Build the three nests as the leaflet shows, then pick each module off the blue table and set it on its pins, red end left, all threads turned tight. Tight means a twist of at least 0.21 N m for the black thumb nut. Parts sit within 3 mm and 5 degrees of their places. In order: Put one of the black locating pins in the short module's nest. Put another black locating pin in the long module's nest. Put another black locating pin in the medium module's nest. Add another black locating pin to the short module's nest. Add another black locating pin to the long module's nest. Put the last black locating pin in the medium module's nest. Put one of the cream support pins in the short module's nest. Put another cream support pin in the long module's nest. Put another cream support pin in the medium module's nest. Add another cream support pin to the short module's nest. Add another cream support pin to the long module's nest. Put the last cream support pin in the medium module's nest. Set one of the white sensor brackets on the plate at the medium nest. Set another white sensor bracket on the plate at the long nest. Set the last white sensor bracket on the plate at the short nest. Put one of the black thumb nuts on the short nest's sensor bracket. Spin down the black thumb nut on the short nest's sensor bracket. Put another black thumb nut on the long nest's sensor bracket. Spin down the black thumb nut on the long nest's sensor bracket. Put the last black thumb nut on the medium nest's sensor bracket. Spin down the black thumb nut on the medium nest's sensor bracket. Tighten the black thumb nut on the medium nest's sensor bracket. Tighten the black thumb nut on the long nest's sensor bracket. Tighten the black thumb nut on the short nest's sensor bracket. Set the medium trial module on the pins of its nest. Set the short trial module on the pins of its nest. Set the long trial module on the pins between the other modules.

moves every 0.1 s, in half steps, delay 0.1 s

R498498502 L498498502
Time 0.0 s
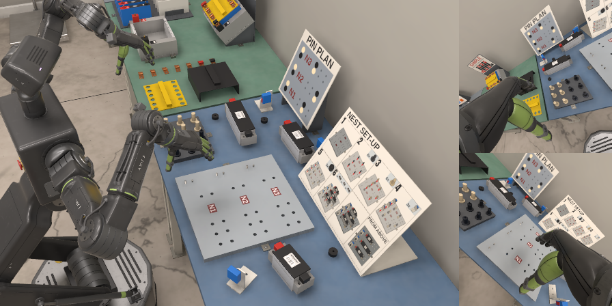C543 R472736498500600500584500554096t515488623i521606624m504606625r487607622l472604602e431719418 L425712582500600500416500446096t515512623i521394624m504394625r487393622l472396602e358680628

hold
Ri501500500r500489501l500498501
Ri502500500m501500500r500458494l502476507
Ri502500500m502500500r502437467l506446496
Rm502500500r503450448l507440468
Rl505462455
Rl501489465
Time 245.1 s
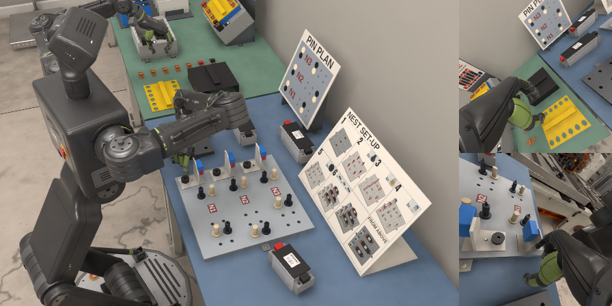C543 R467783540505600499482500402041t515507624i514584625m506543574r490541565l479539560e505703511 L434736648500600499403500474034t515477624i524428625m506429625r490460566l479461559e340706628

R482498460i500504500
R463496483i500507500
R457498510i499507500
R460498530
R484498543
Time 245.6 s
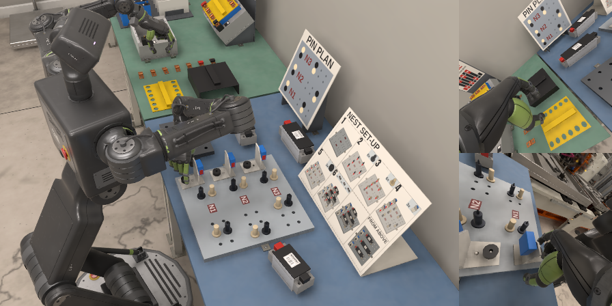C543 R465783533505600499483500401045t515507624i518593625m506543574r490541565l479539560e506702509 L435736647500600500403500474034t515477624i524428625m506429625r490460566l479461559e340706628

R514498544i498489501
R538498525i501485501
R550498497i504484501
R544502466i504490500e517486473
R511502448i501500500
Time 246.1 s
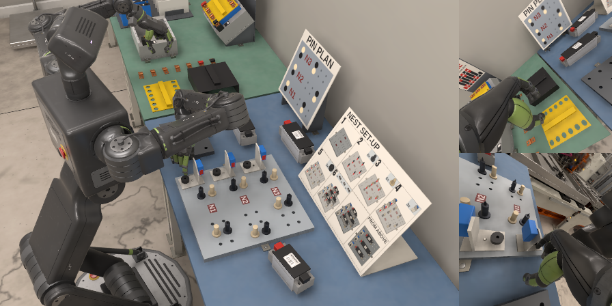C543 R467783540505600499482500402041t515507624i514584625m506543574r490541565l479539560e505703511 L434736648501600499403500474034t515477624i524428625m506429625r490460566l479461559e340706628

R482498460i500504500
R463496483i499506500
R457498510i499506500
R460498530i498502500
R486498544i497495501
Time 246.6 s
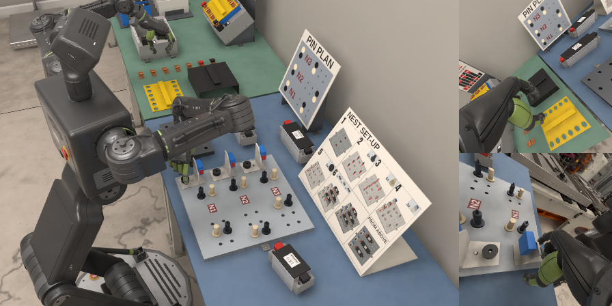C543 R464784533505600499483500401045t515507624i517592625m506543574r490541565l479539560e506702509 L435735647500600500403500474034t515477624i524428625m506429625r490460566l479461559e340706628

R508496545i498490501
R502486526i501486502
R480476505i503488501
R479480495i502497500
R489490493i501502500
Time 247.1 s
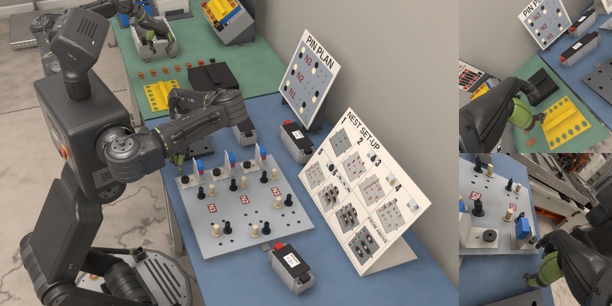C543 R461781541505600499483500402041t515507624i514584626m506543574r490541565l479539560e502702515 L435736648500600499403500474034t515477624i524428625m506429625r490460566l479461559e340706628

hold
hold
hold
hold
R519512507
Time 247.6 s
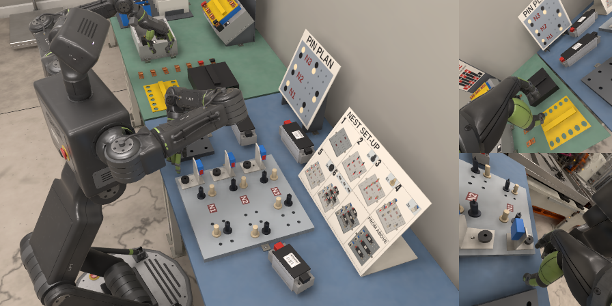C543 R459780540505600499483500402042t515507624i515586626m506543574r490541565l479539560e502701515 L435736647500600500403500474034t515477624i524428625m506429625r490460566l479461559e340706628

R536522513
R544516500
R544506480500500502500
R526500458
R505500447
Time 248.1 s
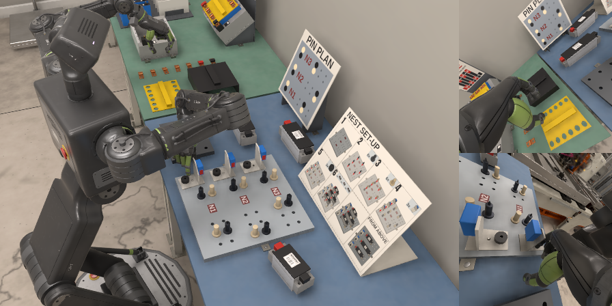C543 R468784540504600499483500402042t515507624i515586626m506543574r490541565l479539560e505703511 L435736647500600500403500474034t515477624i524428625m506429625r490460566l479461559e340706628

R482498460
R465498481
R460498504i498505499
R460498520i497502499
R474498532i497495500
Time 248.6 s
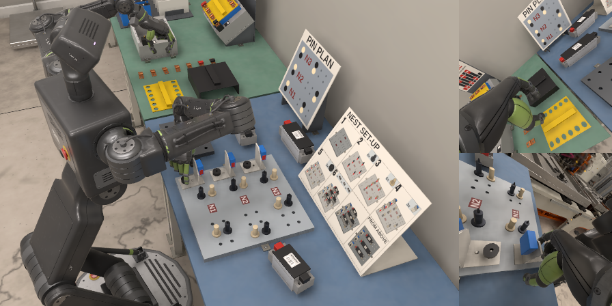C543 R465784533504600499483500401045t515507624i518592625m506543574r490541565l479539560e506703509 L435736647500600500403500474034t515477624i524428625m506429625r490460566l479461559e340706628

R487496534i498490501
R488484518i499487501
R489476493i501488501
R508484458i501497500
R530498439i501502500
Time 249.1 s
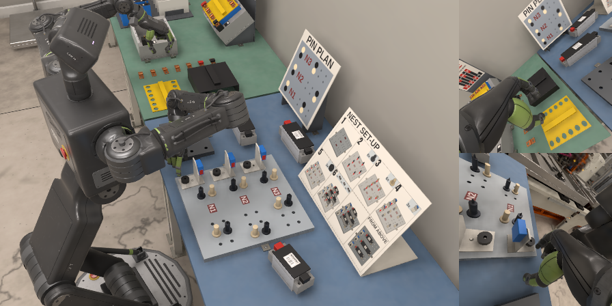C543 R460781538504600499483500402041t515507624i514584625m506543574r490541565l479539560e504702513 L435736648500600499403500474034t515477624i524428625m506429625r490460566l479461559e340706628

R528512456
R514520486
R503514510
R497502523
R485498524
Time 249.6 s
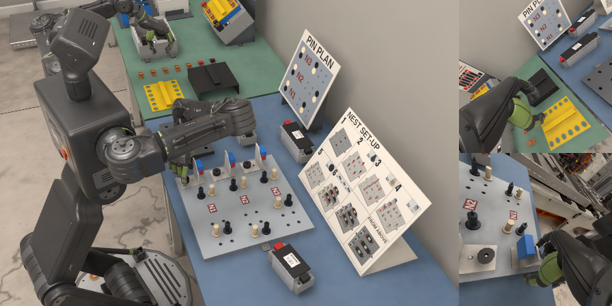C543 R465784530504600499483500402042t515507624i515586625m506543574r490541565l479539560e508703506 L435736647500600500403500474034t515477624i524428625m506429625r490460566l479461559e340706628

R477498525
R480498531i500492501
R488496532i500488501
R490484517i501486501
R491474491i502489501
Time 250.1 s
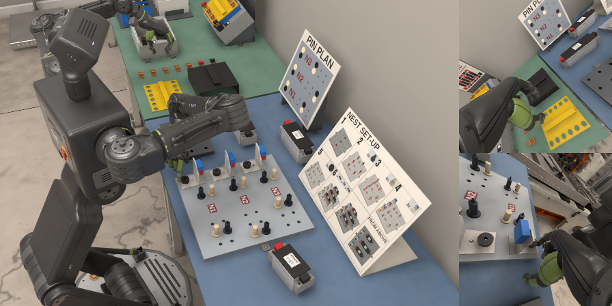C543 R461784538504600499482499402045t515507624i514591625m506543574r490541565l479539560e504704513 L434736647500600500403500474034t515477624i524428625m506429625r490460566l479461559e340706628

R508482458i501499500e517478473
R530498437i500504500
R528512456
R514520488
R504514512i500501500
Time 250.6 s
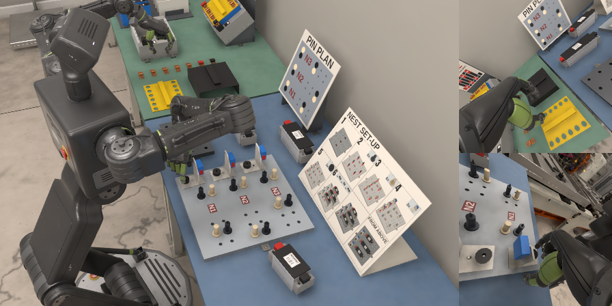C543 R465782529504600500483500402042t515507624i515585625m506543574r490541566l479539560e508701506 L435736647500600500403500474034t515477624i524428625m506429625r490460566l479461559e340706628

R497504521
R487498522
R477498523
R480498531i499492500
R489494534i499488501
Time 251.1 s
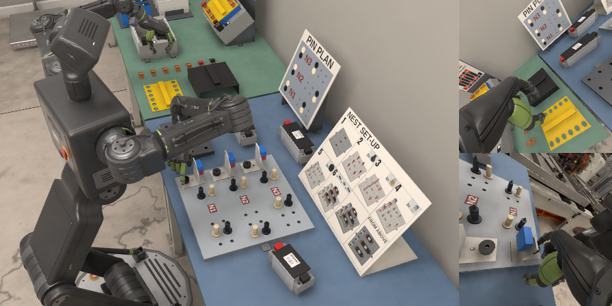C543 R463784534504600498483499401047t515507624i516595624m506543574r490541566l479539560e505703510 L435736647500600500403500474034t515477624i524428625m506429625r490460566l479461559e340706628

R490484517i501486501
R491476491i502488501
R508484458i501498500
R528498438i500503500
R528512456i500505500
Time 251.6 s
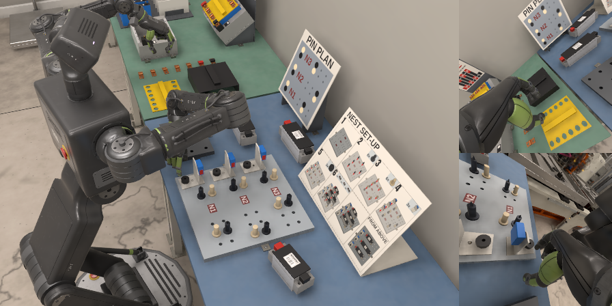C543 R461781535504600499483500402040t515507624i515581625m506543574r490541566l479539560e505702511 L435736648500600499403500474034t515477624i524428625m506429625r490460566l479461559e340706628

R514518486
R503514510
R497504523
R487498524
R477498523
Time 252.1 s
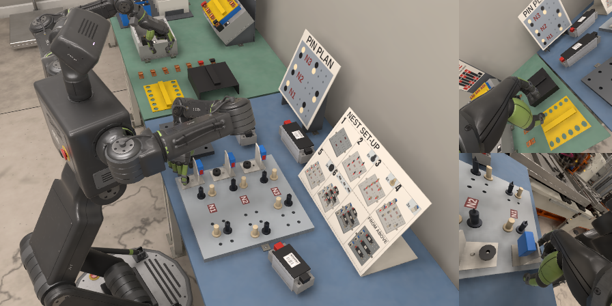C543 R465784532504600499483499402044t515507624i516590625m506543574r490541566l479539560e507703508 L435736647500600500403500474034t515477624i524428625m506429625r490460566l479461559e340706628

R480498529i498491500
R487494534i498488501
R487484520i499483501
R489476493i502486501
R508482458i501497500
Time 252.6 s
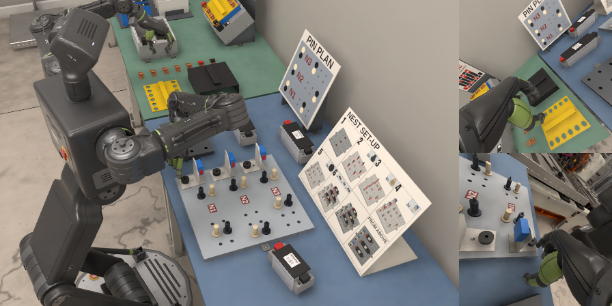C543 R460783538504600499483499402042t515507624i514585625m506543574r490541566l479539560e503704513 L434736647500600500403500474034t515477624i524428625m506429625r490460566l479461559e340706628

R530496437i500504500
R530512453i500505500
R514520486i500504500
R504514512
R497504523
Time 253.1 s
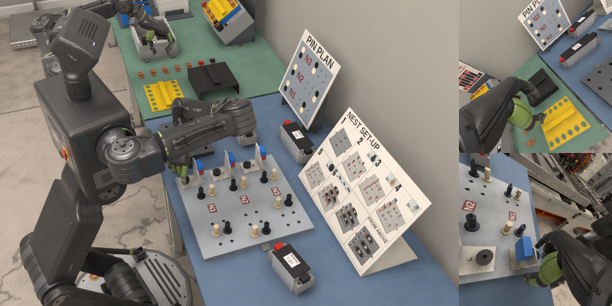C543 R465783529504600500483500402042t515507624i515586625m506543574r490541566l479539560e508703506 L435735647500600500403500474034t515477624i524428625m506429625r490460566l479461559e340706628

R485498524
R477498523
R478498529i498491501e482498529
R485496536502502500500i498486501
R488484532i500484501
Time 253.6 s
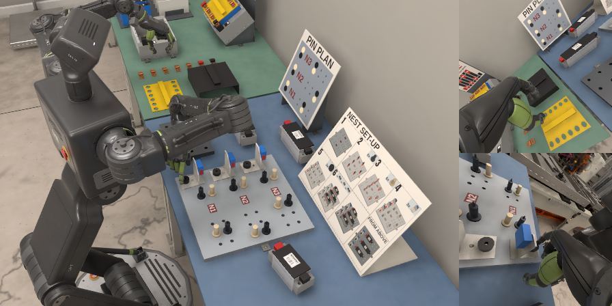C543 R462784535504600499483499401048t515507624i515597624m506543574r490541566l479539560e505704512 L435735647500600500403500474034t515477624i524428625m506429625r490460566l479461559e340706628

R487474520i501484501
R491480505i500497500
Ri500504500
hold
Ri500504500
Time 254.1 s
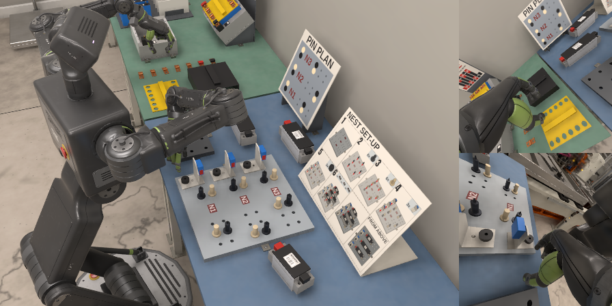C543 R459780541504600499482500402041t515507624i515582625m506543574r490541566l479539560e502702515 L435736647500600500403500474034t515477624i524428625m506429625r490460566l479461559e340705628

R500496498
R499488496500496500500
R501482494500490500500
R502484488500480502500
R504492483500468502500
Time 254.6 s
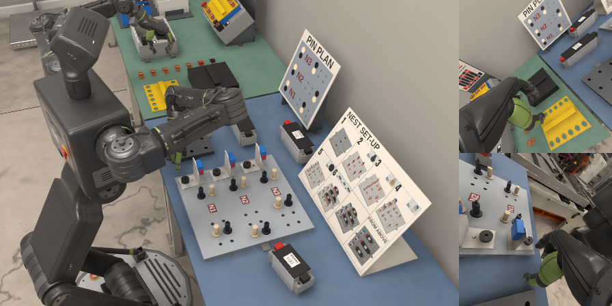C543 R459778540504600499486500401042t515507624i515586625m506543574r490541566l479539560e502701515 L435736647500600500403500474034t515477624i524428625m506429625r490460566l479461559e340705628

R505498479500460502500
R507502477501456504500
R507504479501458504500
R505504481498462502500
R504504485498472500500
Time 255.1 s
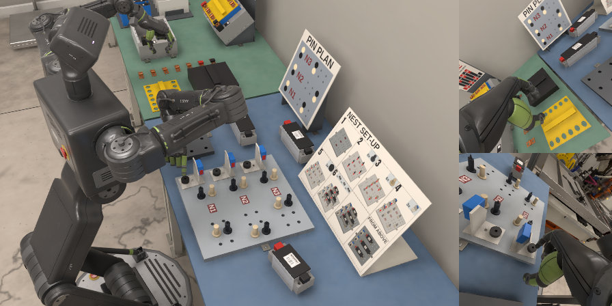C543 R461778535501600501522501403042t515507624i515586625m506543574r490541566l479539560e502699514 L435736647500600500403500474034t515477624i524428625m506429625r490460566l479461559e340705628

R501502490500482500500
hold
R499498496500498500500
hold
hold
Rt500499500i501501500m500500501
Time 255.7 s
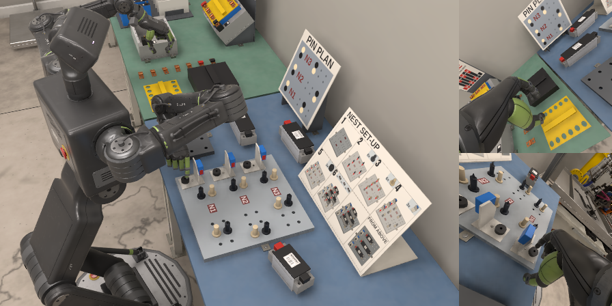C543 R462779533500600501537501407042t515507624i515586625m506543574r490541566l479539560e502698515 L435736647500600500403500474034t515477624i524428625m506429625r490460566l479461559e340705628

Rt500495501i502506501m499501512
Rt500489501i505510501m498510532
Rt500484499i506515499m499538546
Rt500486498i506510499m501559536
Ri504508499m502544517
Ri502504499m502525502
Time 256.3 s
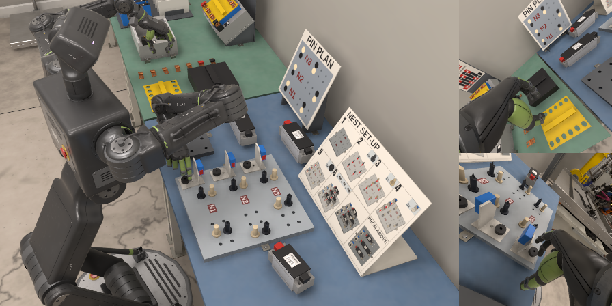C543 R462779533500600501537501407084t515491624i521602625m505578623r490541566l479539560e502698515 L435736647500600500403500474034t515477624i524428625m506429625r490460566l479461559e340705628

Rm500511500
Rm500507500
R499498496500498500500t500511501i501489500m500488500
R501498496500496500500m500489500
R501496496500496500500t500514501i500491500m500489500
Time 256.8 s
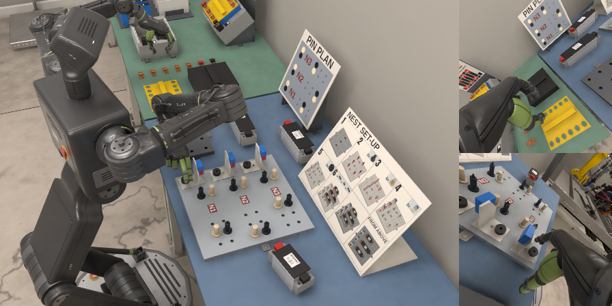C543 R461779533500600501537501407096t515490624i523600626m506602626r490541566l479539560e502698515 L435736647500600500403500474034t515477624i524428625m506429625r490460566l479461559e340705628

R501496494500494500500t500512500i500491499m500489499
R501494494500492500500t500513500i500489500m500488500
R501494492500490500500t500513500i500489500m500488500
R501494492500488502500t500512500i500488500m500488500
R501492492500486502500t500510500i500488500m500488500
